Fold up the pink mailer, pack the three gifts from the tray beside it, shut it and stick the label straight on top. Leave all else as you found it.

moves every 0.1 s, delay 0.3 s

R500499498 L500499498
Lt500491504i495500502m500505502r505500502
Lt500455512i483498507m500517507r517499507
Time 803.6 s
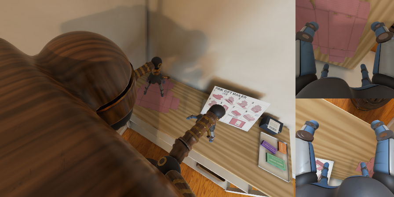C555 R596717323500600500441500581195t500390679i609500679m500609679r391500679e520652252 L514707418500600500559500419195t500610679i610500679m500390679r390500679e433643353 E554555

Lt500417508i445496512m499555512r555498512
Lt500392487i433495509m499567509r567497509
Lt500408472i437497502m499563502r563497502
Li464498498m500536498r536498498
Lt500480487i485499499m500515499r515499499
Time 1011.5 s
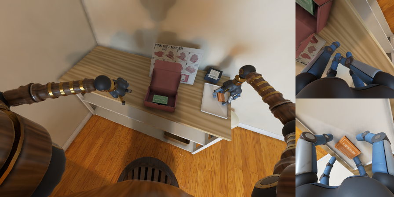C555 R654696382501600500524500597104t500438679i561500679m500562679r438500679e648612278 L457666380521583552469556423000t500472660i532495689m499464690r475496688e346593304 E508555

R497492502500515500500t500501500i498500500m500499500r501500500
R497494501500517500500i501500500e497499506
R497495501500518500500e497499506
R497495502500518500500m500501500e497500506
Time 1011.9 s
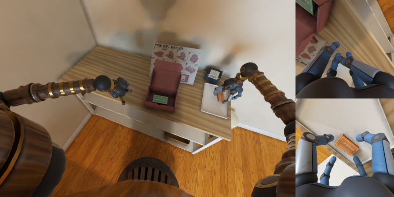C555 R653691383500600500538500592093t500443679i556500678m500556678r444500678e648611279 L457666380521583552469556423000t500472660i532495689m499464690r475496688e346593304 E508555

R497495502500518500500
R497494502500518500500
R496495501500518500500
R496496501500518500500
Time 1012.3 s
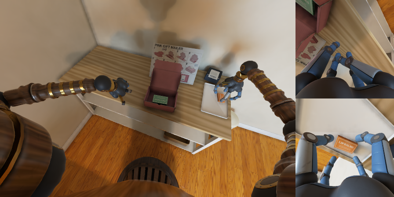C555 R652689384500600500562500578097t500441679i558500679m500558679r442500679e648611280 L457666380521583552469556423000t500472660i532495689m499464690r475496688e346593304 E508555

R496495502500518500500
R497495501500516500500
R498497500500510500500
hold
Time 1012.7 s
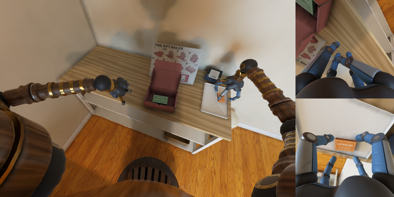C555 R651687386500600500582500558097t500441679i558500679m500558679r442500679e646612281 L457666380521583552469556423000t500472660i532495689m499464690r475496688e346593304 E508555

R500499499
Re500496503
hold
hold
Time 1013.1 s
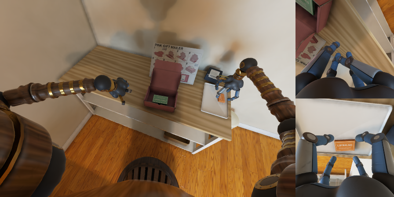C555 R650686386500600500588500547097t500441679i558500679m500558679r442500679e646613281 L457666380521583552469556423000t500472660i532495689m499464690r475496688e346593304 E508555

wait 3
R500499499
hold
hold
R504507498
R508515498500499500500
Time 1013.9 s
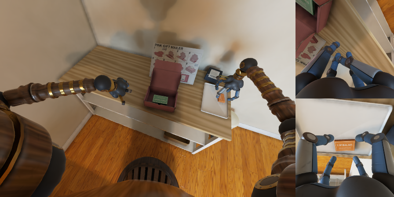C555 R650686386500600500588500547097t500441679i558500679m500558679r442500679e646612281 L457666380521583552469556423000t500472660i532495689m499464690r475496688e346593304 E508555

R507519498
R504518499501499499500
R496511500
R489503502
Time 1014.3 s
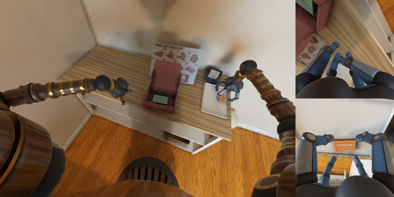C555 R653692386500600499588501548097t500441679i558500679m500558679r442500679e645614282 L457666380521583552469556423000t500472660i532495689m499464690r475496688e346593304 E508555

R486499503500500500500
R487500503e496498508
R495502501
R503503498
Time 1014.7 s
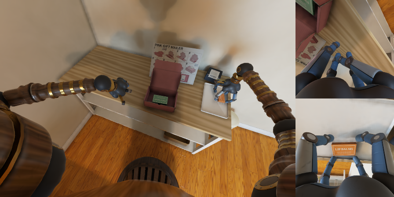C555 R650695386500600500587500549097t500441679i558500679m500558679r441500679e644616282 L457666380521583552469556423000t500472660i532495689m499464690r475496688e346593304 E508555

R505506497
R504506498
R502503498
hold
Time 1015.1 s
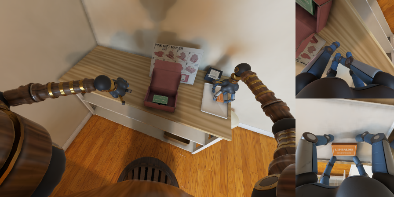C555 R649697387500600500587500549097t500441679i558500679m500558679r441500679e643616283 L457666380521583552469556423000t500472660i532495689m499464690r475496688e347593304 E508555

hold
Rt500503500i498500500m500498500r502500500
Rt500509500i492500500m500492500r508500500
Rt500512500i488500500m500489500r512500500
Rt500512500i488500500m500489500r512500500
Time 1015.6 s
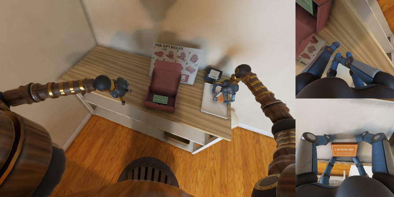C555 R650698387500600500587500549096t500442679i559500679m500558678r441500679e643617283 L457666380521583552469556423000t500472660i532495689m499464690r475496688e347593304 E508555

Rt500512500i489500500m500489500r512500500
Rt500506500i489500500m500489500r507500500
Rt500503499i497500499m500497499r504499499
Rt500507496i491501496m501490496r511498496
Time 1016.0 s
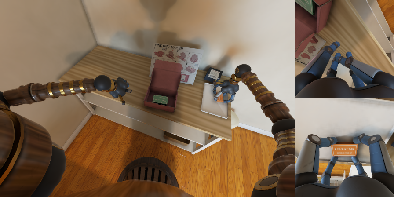C555 R650698387500600500587500549073t500454679i547500679m500547679r452501679e643616283 L457666380521583552469556423000t500472660i532495689m499464690r475496688e347593304 E508555

Rt500513494i484502493m501484493r519498493
Rt500514494i482502493m501482493r520498492
Rt500513495i484502494m502483494
Ri485503495r518496494
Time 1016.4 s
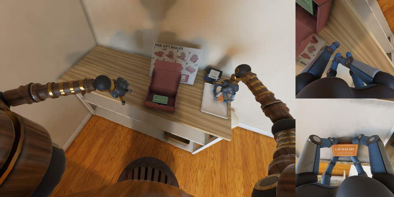C555 R650698387500600500587500549070t500456679i545499678m499545679r454501679e643616283 L457666380521583552469556423000t500472660i532495689m499464690r475496688e347593304 E508555

Rt500511496i486505495m504485495r518494494
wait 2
Ri486506495m505485495r518492494
hold
Ri486507496
R499498499
R499490499i486508495r518491493
R500481499
R500477499i486508495m506485495r518490494
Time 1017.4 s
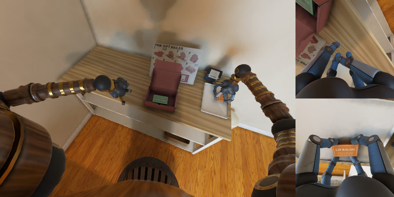C555 R650698387500600500587500549066t500457678i543498677m497543677r455503678e643617283 L457666380521583552469556423000t500472660i532495689m499464690r475496688e346593304 E508555

R499479499
R499487499
R500495500i486509495m507485495r518489494
hold
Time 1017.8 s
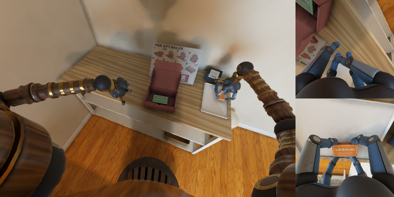C555 R650691387500600500587500549066t500457678i543498677m497543678r455502678e645615282 L457666380521583552469556423000t500472660i532495689m499464690r475496688e346593304 E508555

hold
R495482497500498500500e504491501
R490466496500495500500i486510495m509485494r518488493e507486500
R482466494500492500500e506489499
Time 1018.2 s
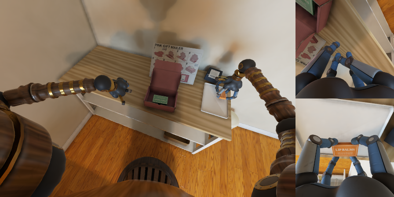C555 R650688387500600500587500549066t500457678i543498677m497543678r455502678e645614282 L457666380521583552469556423000t500472660i532495689m499464690r475496688e346593304 E508555

R474477491500489500500e504495498
R467486490500485500500e502499498
R462492489499483500500e499502499
R460496487499482501500e498504500
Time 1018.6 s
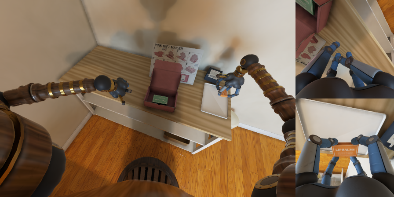C555 R644677385500600500583500556066t500457678i543498677m497543677r455502678e649610280 L457666380521583552469556423000t500472660i532495689m499464690r475496688e346593304 E508555

R460497487500481501500i486511495m510485495e498504500
R460497487500481501500e498502502
R459496488499482501500e497501505
R459496488499482500500e496501506
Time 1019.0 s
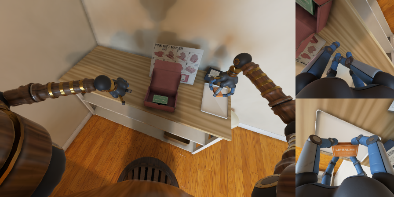C555 R628674380501600500565499576066t500457678i543498677m497543677r455502678e649611277 L457666380521583552469556423000t500472660i532495689m499464690r475496688e347593304 E508555

R459496488500482500500e496501507
R460496488500482501500e495500508
R460496487499482501500t499511496i486512494m511485494e494500510
R460496487499482501500e494500511
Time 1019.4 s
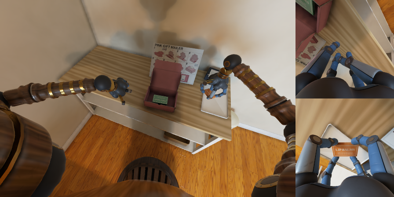C555 R610673375501600500541499591066t500457678i543499678m497543678r455502678e648612279 L457666380521583552469556423000t500472660i532495689m499464690r475496688e347593304 E508555

R460496488500481500500e493500512
R460496488500481500500e492499514
R460496488499482501500e491498515
R460497488499482501500t499511496i486512495m512485494e490498516
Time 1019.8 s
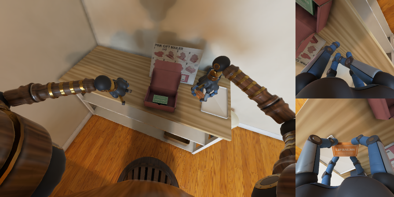C555 R594672371500600500518500598066t500457678i543499677m497543678r455502678e647612281 L457666380521583552469556423000t500472660i532495689m499464690r475496688e347593304 E508555

R460497489500482500500e489499517
R460499490500482500500e487499519
R460500492500482501500e485498521
R459501495500483501500e482498523
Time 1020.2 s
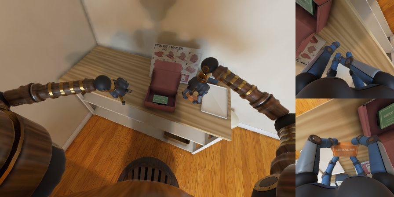C555 R574670366500600500485500599066t500457678i543499677m497543678r455502678e642611289 L457667380521583552469556423000t500472660i532495689m499464690r475496688e347594304 E508555

R458502499500485500500t499511497m513485494e478499526
R457501506500489501500t499511497e473499530
R457501513500493501500t499511496
R456501519500496501500
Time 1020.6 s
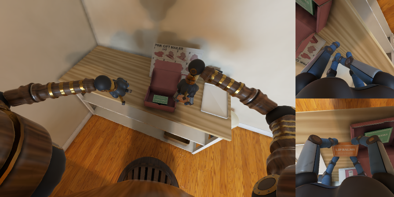C555 R556671363501600500460500592066t500457678i543499678m498543678r455502678e635610299 L457667380521583552469556423000t500472660i532495689m499464690r475496688e347593304 E508555

R457503522
R463506521e465498526
R471511518
R482517514
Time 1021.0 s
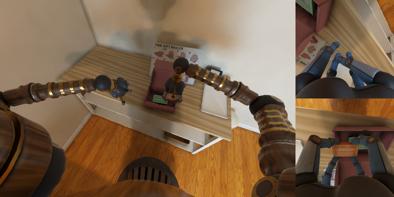C555 R539671369500600500451500587066t500457678i543499678m498543678r455502678e624609309 L457666380521583552469556423000t500472660i532495689m499464690r475496688e347593304 E508555

R490522510
R497524505
R501524502501500500500
R502523500e497507498
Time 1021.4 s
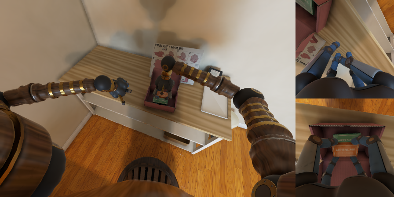C555 R526677377500600499451501587066t500457678i543499678m498543678r455502678e612610318 L457667380521583552469556423000t500472660i532495689m499464690r475496688e347593304 E508555

R501520499t499508497i489504496m504488496r514496495
R501512500t500503499i496503499m503496499r505497499
R501503499t500499500i501500500m500501500r499500500
Rt500499500i501501500
